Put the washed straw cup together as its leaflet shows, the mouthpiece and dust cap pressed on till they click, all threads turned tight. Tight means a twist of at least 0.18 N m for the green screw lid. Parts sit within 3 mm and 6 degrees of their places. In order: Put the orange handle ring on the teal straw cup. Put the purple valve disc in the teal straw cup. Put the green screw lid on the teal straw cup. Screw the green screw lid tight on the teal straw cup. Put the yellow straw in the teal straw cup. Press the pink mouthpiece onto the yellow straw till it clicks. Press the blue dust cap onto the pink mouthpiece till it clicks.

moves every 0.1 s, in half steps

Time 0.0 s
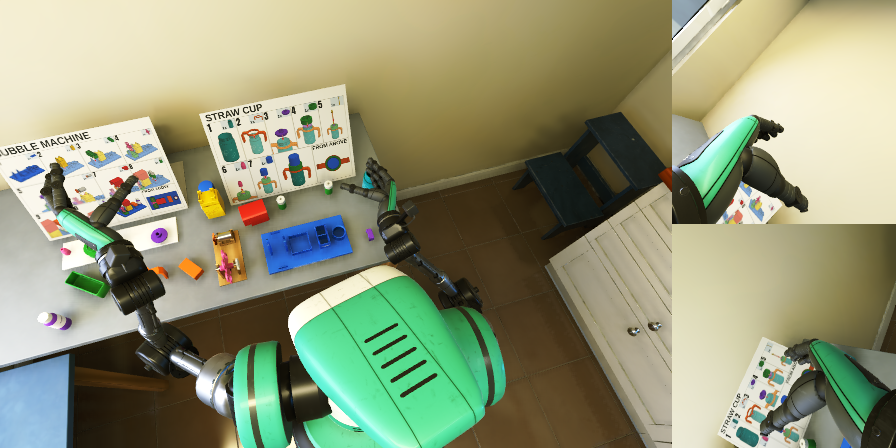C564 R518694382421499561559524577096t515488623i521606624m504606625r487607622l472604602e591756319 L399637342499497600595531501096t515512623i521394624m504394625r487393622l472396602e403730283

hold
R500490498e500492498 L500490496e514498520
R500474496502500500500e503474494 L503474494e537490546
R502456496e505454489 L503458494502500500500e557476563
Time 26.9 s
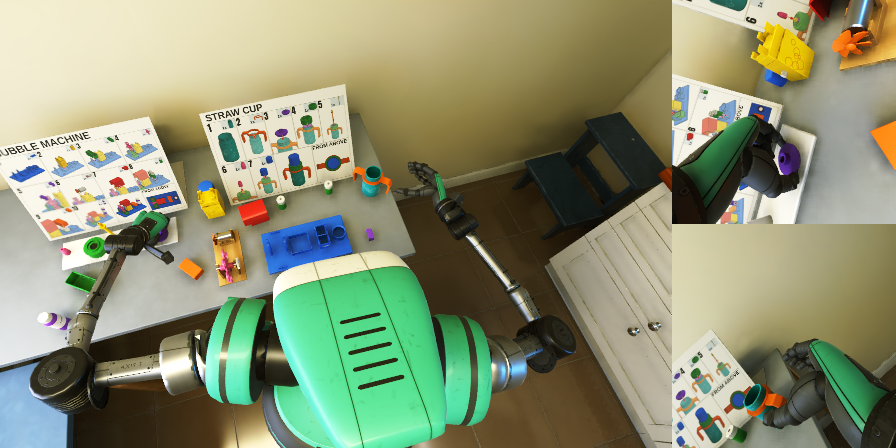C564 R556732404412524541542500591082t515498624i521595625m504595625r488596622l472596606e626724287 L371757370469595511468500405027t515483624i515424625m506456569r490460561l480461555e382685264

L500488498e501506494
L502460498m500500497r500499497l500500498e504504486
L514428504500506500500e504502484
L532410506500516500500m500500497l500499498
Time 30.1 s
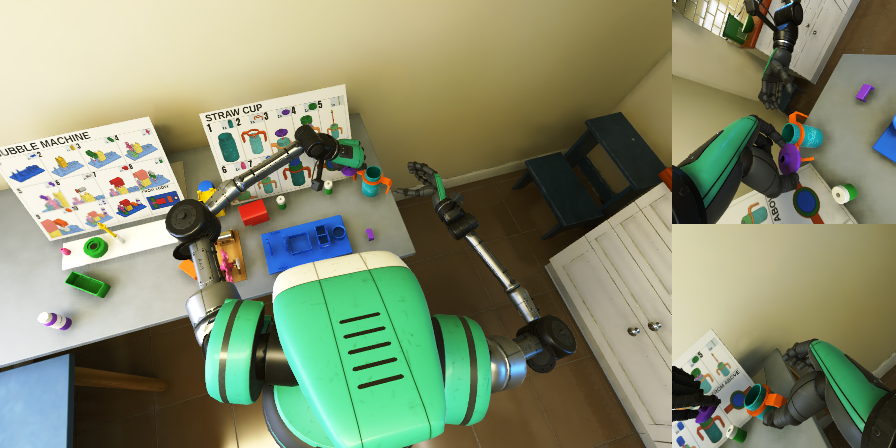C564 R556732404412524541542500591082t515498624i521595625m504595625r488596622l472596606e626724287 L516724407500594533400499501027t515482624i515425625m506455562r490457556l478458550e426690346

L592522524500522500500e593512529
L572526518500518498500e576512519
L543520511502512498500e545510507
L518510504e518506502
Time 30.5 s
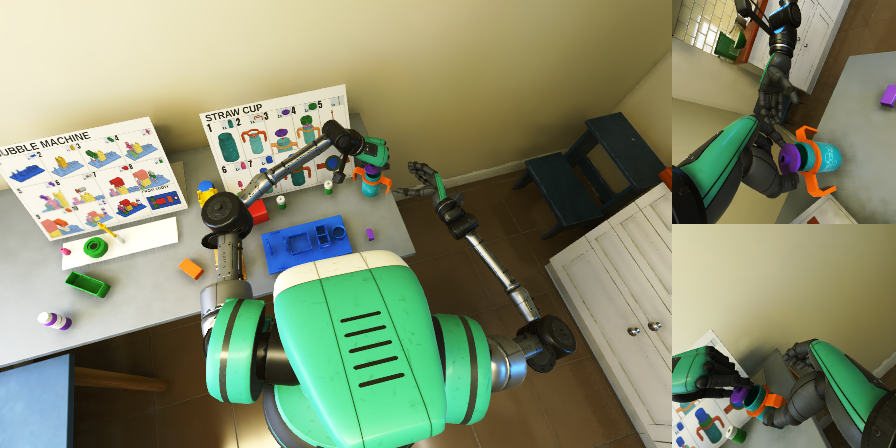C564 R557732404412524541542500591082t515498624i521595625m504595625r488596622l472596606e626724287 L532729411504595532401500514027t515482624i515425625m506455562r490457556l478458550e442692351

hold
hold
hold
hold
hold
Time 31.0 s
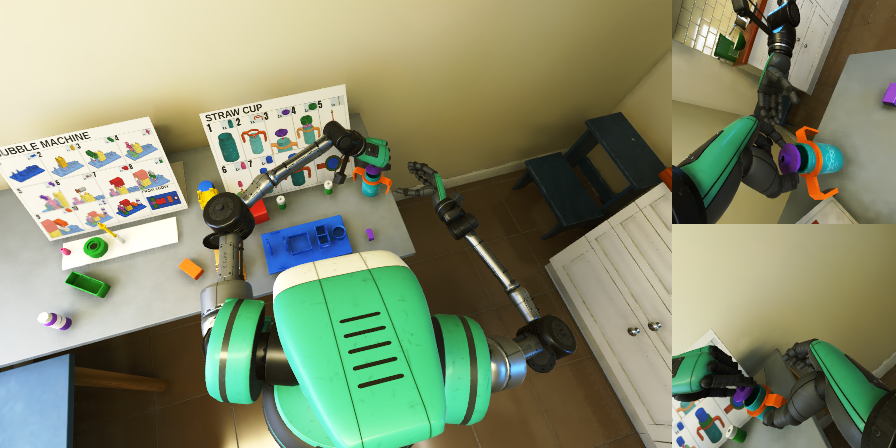C564 R556732404412524541542500591082t515498624i521595625m504595625r488596622l472596606e626724287 L532729411505594533401500515027t515482624i515425625m506455562r490457556l478458550e442692351

L500504498498500498500
L500510498496500496500
L500516500496500496500
L500518500
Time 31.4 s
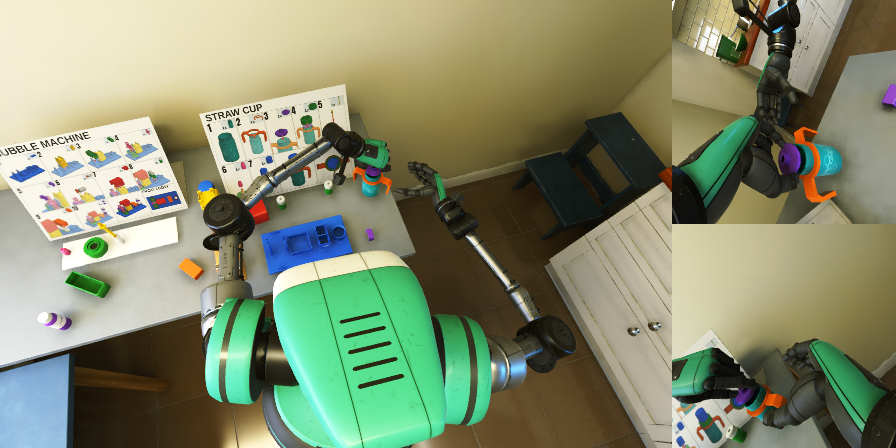C564 R556732404412524541542500591082t515498624i521595625m504595625r488596622l472596606e626724287 L532731411507595531401502515027t515482624i515425625m506455562r490457556l478458550e442694351

L502518498
L502518498
hold
hold
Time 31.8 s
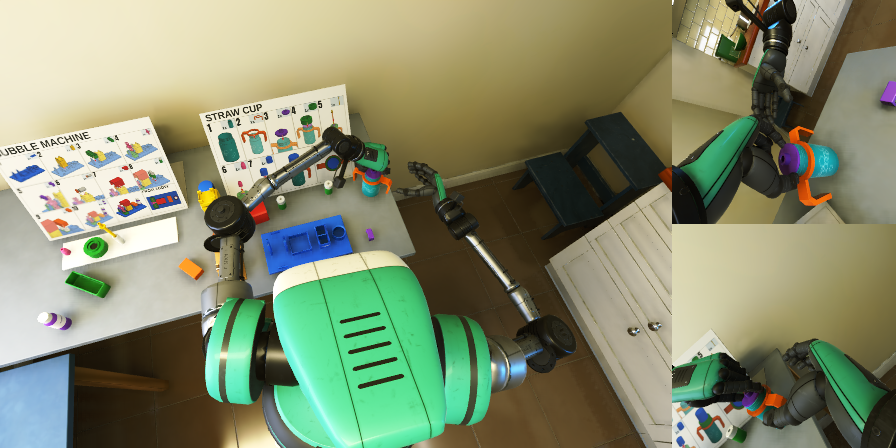C564 R556732404412524541542500591082t515498624i521595625m504595625r488596622l472596606e626724287 L533735411507595531401503515027t515483624i515425625m506455562r490457556l478458550e442696350

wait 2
Lt501491499i501509499
Lt501500500i500501500
Lt500501500i500499500
Lt500501500i500498500
Lt500502500i500498500
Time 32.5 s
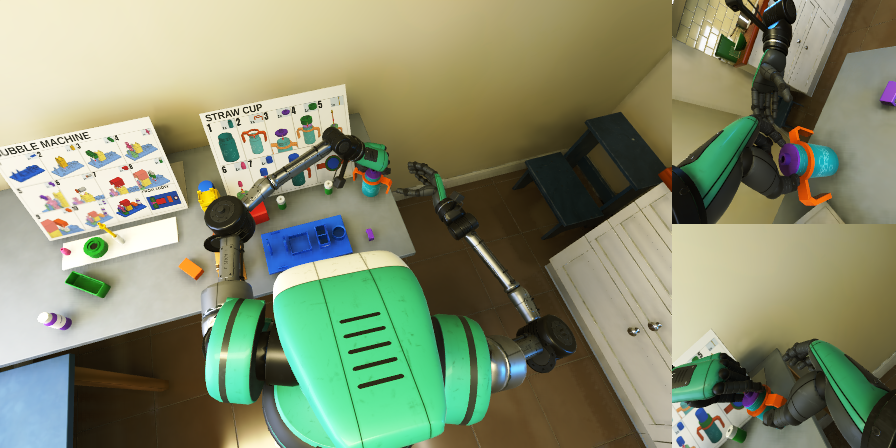C564 R556732404412524541542500591082t515498624i521595625m504595625r488596622l472596606e626724287 L533735411507595531401502515031t515485624i515423625m506455562r490457556l478458550e442696350

Lt500502500i500498500
Lt500508500i500492500m500501504r500502504l500501503
Lt500507500m500501506
Lt500505500m500499507r500502507l501502506
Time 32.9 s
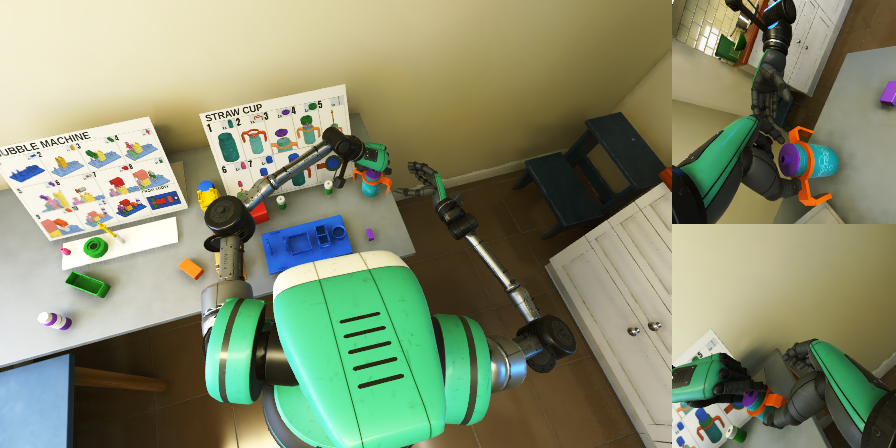C564 R556732404412524541542500591082t515498624i521595625m504595625r488596622l472596606e626724287 L533735411507595531401503515040t515491624i515416625m506456567r490459559l478459553e442696350

Lm500500506r500500504l501501503
L498494500m500500505r500500504
L498484500m500501504r500500502l501501503
L492468497500498500500t500505500i500495500r500500502
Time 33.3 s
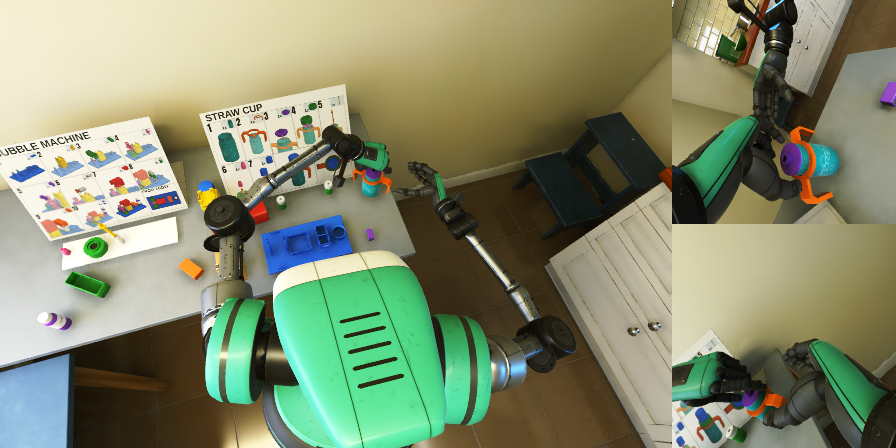C564 R556732404412524541542500591082t515498624i521595625m504595625r488596622l472596606e626724287 L532733411507595531401502515042t515492624i515415625m506456573r490459564l479461557e442695350

L483452494498494498500i500494500r500500502
L457444491498488498500m500500501l500500502
L423448483496480498500r500501501e420476481
L396458476496474496500r500501501e397480468
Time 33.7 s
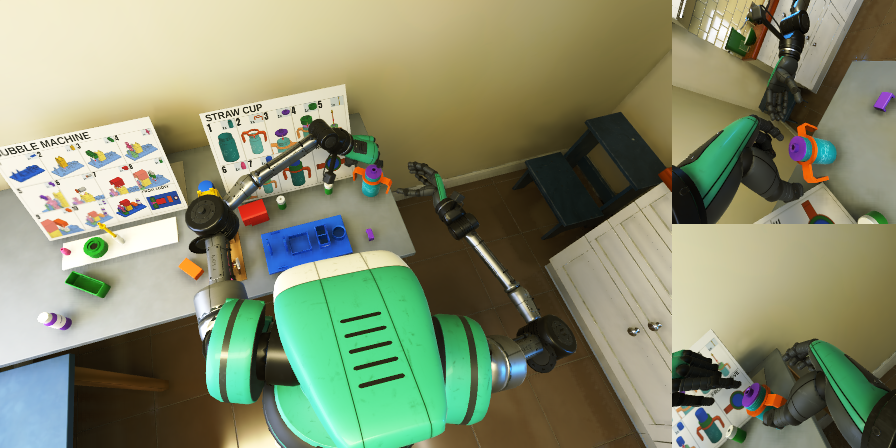C564 R557733404412524541542500591082t515498624i521595625m504595625r488596622l472596606e626724287 L522723409505595531400504504049t515497624i515409625m506456574r490459566l479461560e433691349

L384472473494472495500e392488458
L382484473494472495500e395496448
L384494473494472497500e402500441
L384498473494472497500e407500433
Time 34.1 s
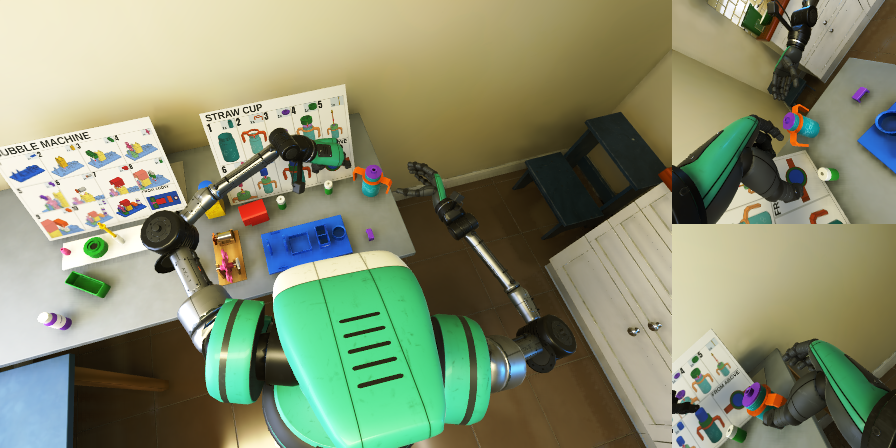C564 R556732404412524541542500591082t515498624i521595625m504595625r488596622l472596606e626724287 L498720403502596529401507485049t515497624i515409625m506456574r490460566l479461560e411690338

L382498473494472495500e415498428
L381502471494472495500e420500421
L380500473494472497500e429498418
L380502473494472497500e437496414
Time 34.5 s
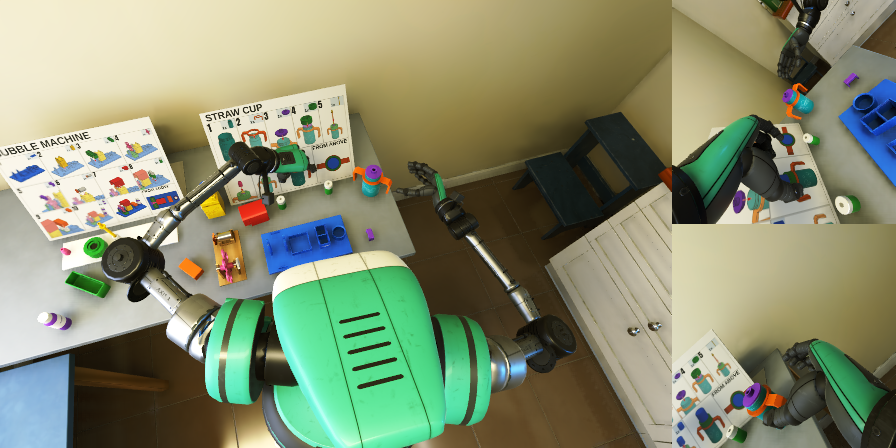C564 R556732404412524541542500591082t515498624i521595625m504595625r488596622l472596606e626724287 L474720397499596526407509465049t515497624i515409625m506456574r490460566l479461560e395690322

L382500473494472497500
L382498473494472495500
L380500473492472495500
L380500473494472497500
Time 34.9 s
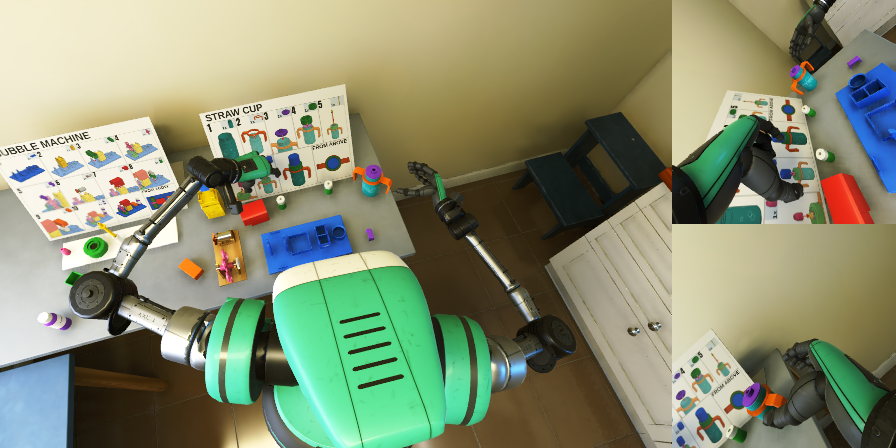C564 R556732404412524541542500591082t515498624i521595625m504595625r488596622l472596606e626724287 L451720391498597523416510447049t515497624i515409625m506456574r490460566l479461560e385689304

L382500473494474497500
L383500471494474497500
L383500471494472497500
L382500473494472497500e490494424
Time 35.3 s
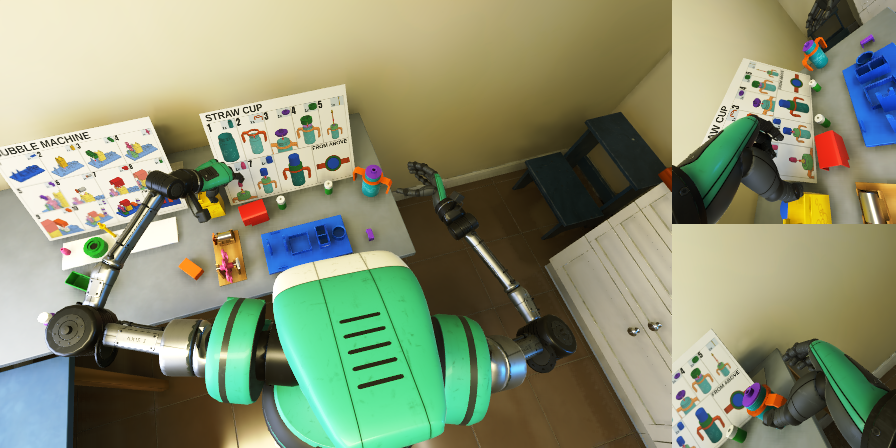C564 R556732404412524541542500591082t515498624i521595625m504595625r488596622l472596606e626724287 L427720385496598519428510432049t515497624i515409625m506456574r490460566l479461560e381686286

L382500473494472497500e496498431
L380500473494472497500e499500437
L381500471494472497500
L383500471496472498500
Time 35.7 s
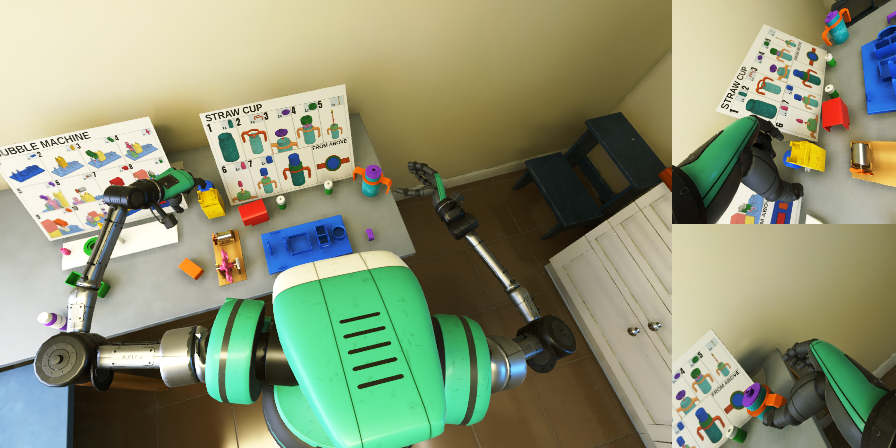C564 R556732404412524541542500591082t515498624i521595625m504595625r488596622l472596606e626724287 L403720379496599515442510419049t515497624i515409625m506456574r490460566l479461560e381686273

L382498473496472498500
L382500473494472497500
L382500473494472497500
L383500471496472498500
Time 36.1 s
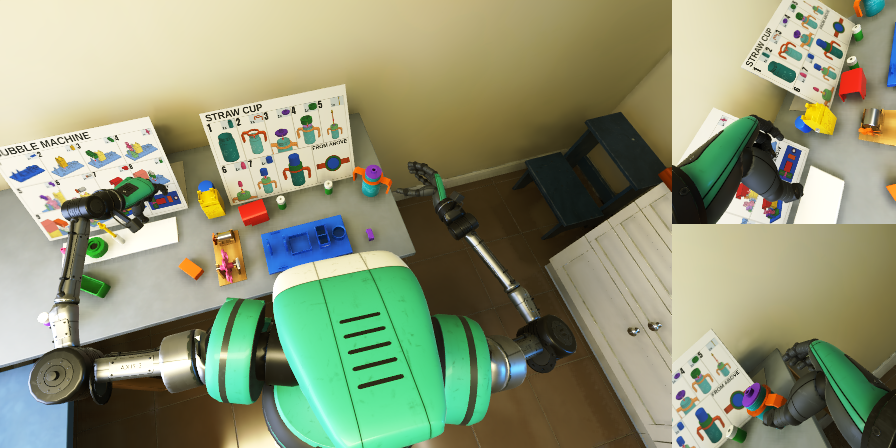C564 R556732404412524541542500591082t515498624i521595625m504595625r488596622l472596606e626724287 L380720373496599511460508409049t515497624i515409625m506456574r490460566l479461560e381685266

L385500471496472498500
L383500471494472497500e500504498
L385500471494472497500e500506504
L384502473494470497500
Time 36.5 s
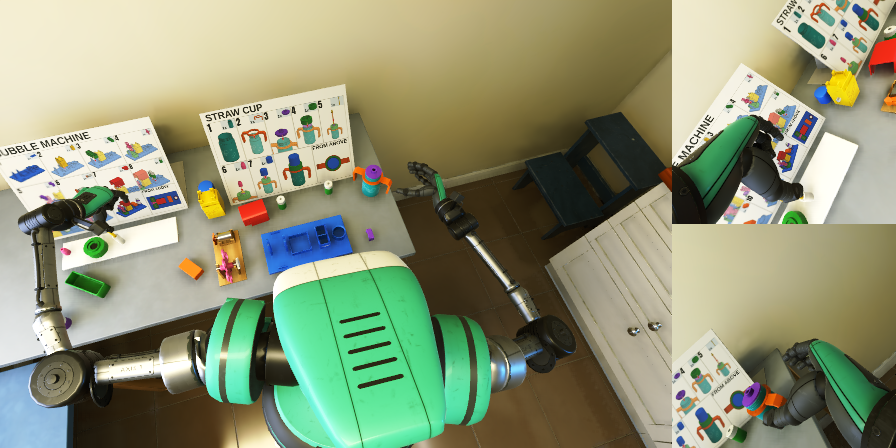C564 R556733404412524541542500591082t515498624i521595625m504595625r488596622l472596606e626724287 L356720367497600507478506403049t515497624i515409625m506456574r490460566l479461560e382685265

L384508473496470498500
L390526474496470498500
L400552475494468497500
L418578481494468497500
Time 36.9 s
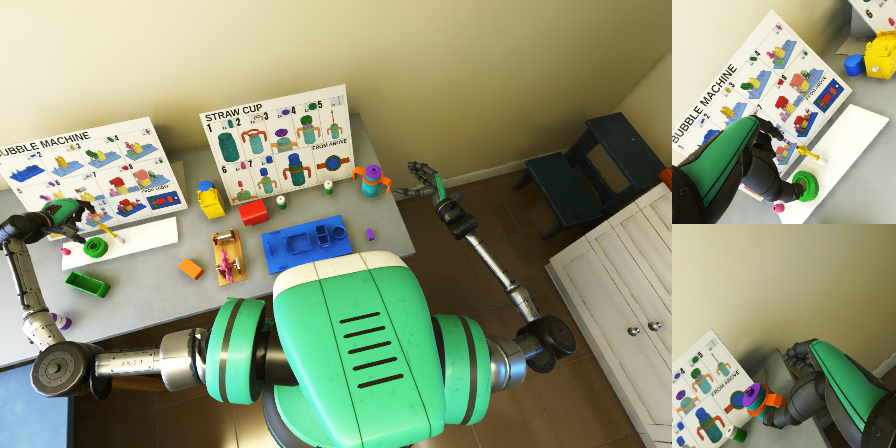C564 R556732404412524541542500591082t515498624i521595625m504595625r488596622l472596606e626724287 L335727362499600503500503400049t515497624i515409625m506456574r490460566l479461560e381685269

L435596485494470497500
L455596489496474500500
L469580492498480500500
L480552496498486502500
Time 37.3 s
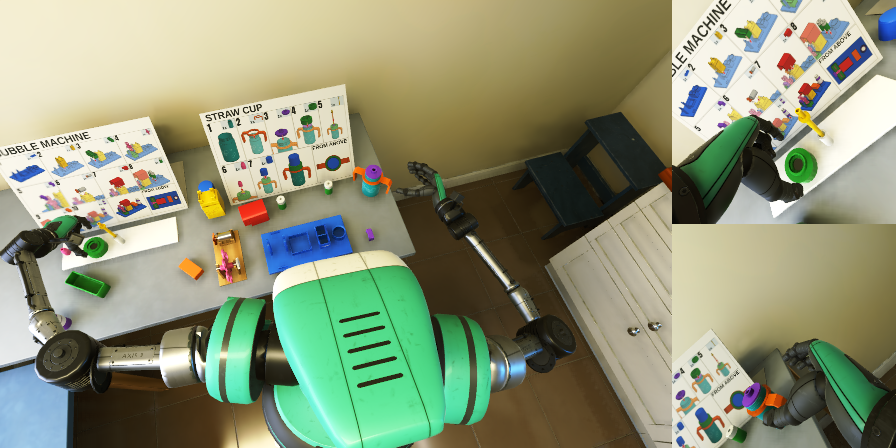C564 R556732404412524541542500591082t515498624i521595625m504595625r488596622l472596606e626724287 L326743360501600501516501401049t515497624i515409625m506456574r490460566l479461560e381686272

L492524499
hold
hold
hold
L500514500
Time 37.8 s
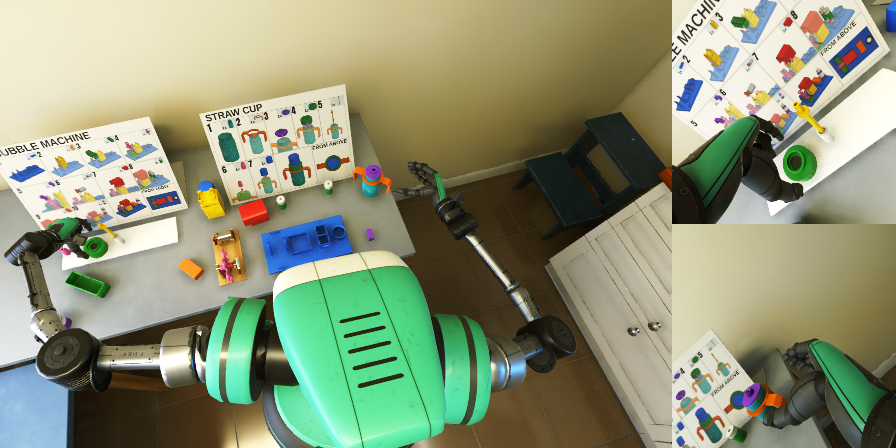C564 R556732404412524541542500591082t515498624i521595625m504595625r488596622l472596606e626724287 L325746360500600500519500402049t515497624i515409625m506456574r490460566l479461560e381687273

L500528502
L500532504
L500528502t500497500i500503500
L500526500502500500500t500492500i500508500
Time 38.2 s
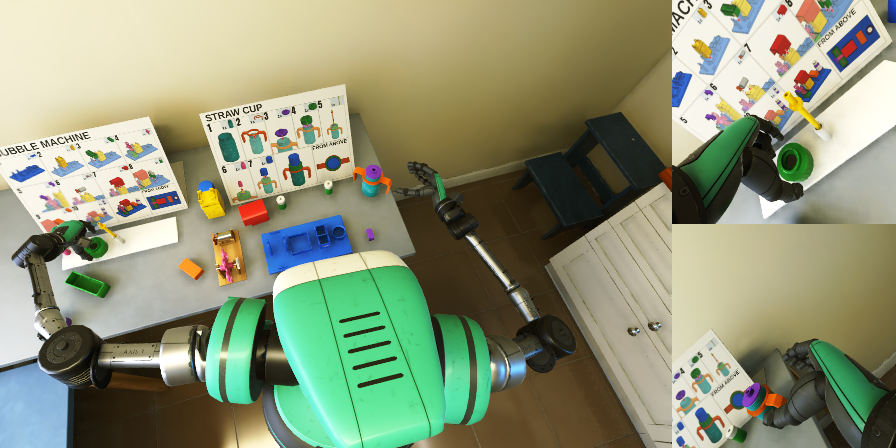C564 R556732404412524541542500591082t515498624i521595625m504595625r488596622l472596606e626724287 L325752360500600500519500402049t515497624i515410625m506456574r490460566l479461560e380687274

L500524498t500488500i500512500
L500516500t500498500i500502500
Lt501489499i501510499m500500499r500500499l500500499
Lt502474496i503525496m500500497r500500497l501500497
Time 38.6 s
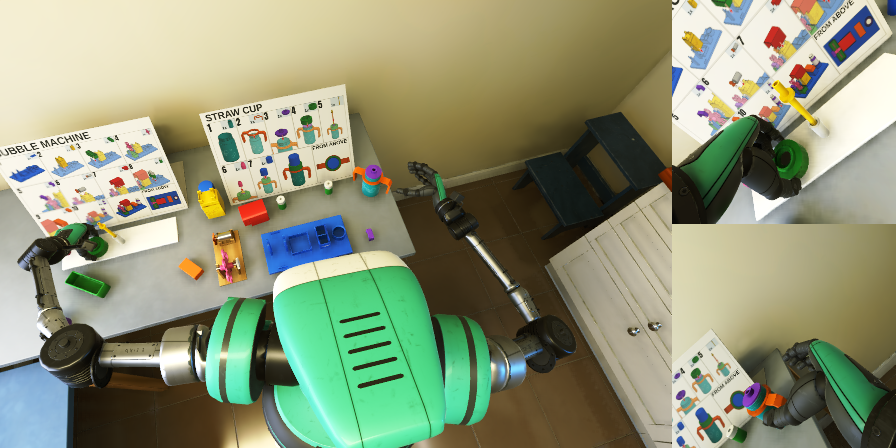C564 R556732404412524541542500591082t515498624i521595625m504595625r488596622l472596606e626724287 L325755360500600501519501402037t515489624i515417625m506456574r490460566l479461560e380688275

Lt504459489i505540489
Lt504459489i505540488m500500497r500500497
Lt504457487i504543486m500500497r500500497l501500497
Lm500500497
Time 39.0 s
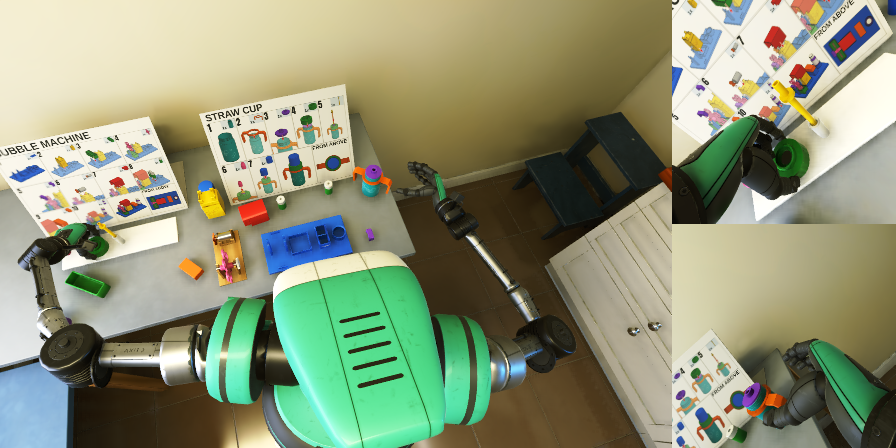C564 R556732404412524541542500591082t515498624i521595625m504595625r488596622l472596606e626724287 L325755360500600501519501402033t514486624i521420626m506456570r490460562l479461557e380688275

Lt506460488i499540487m500500497r500500497
Lt509465491i494537489m500500497r500500497l500500498
R490508501 L500484500t511470493i493533491m500500497l500500498
R474524501 L500454500t510473495i497528494m500500497r500499497l500499498
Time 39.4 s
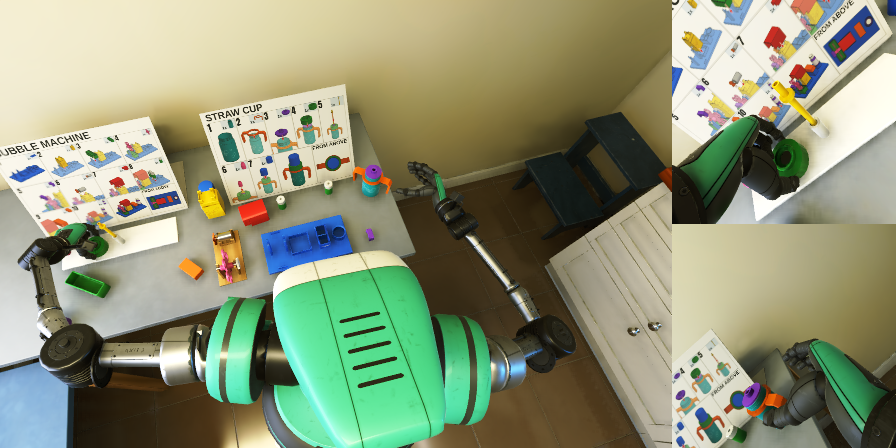C564 R556733404412524541542500591082t515498624i521595625m504595625r488596622l472596606e625725287 L325755360500600501519501402034t516487625i515419625m506456567r490460559l479461554e380688275

R459538504 L500420500t505478496i501522496m500500497
R453544509 L502396500500502498500t500484498i502516499l500499499
R450544513 L502384500t497488498i502512499m500499498r499499499l500499499
R452542517 L504380502t496486498i502513499
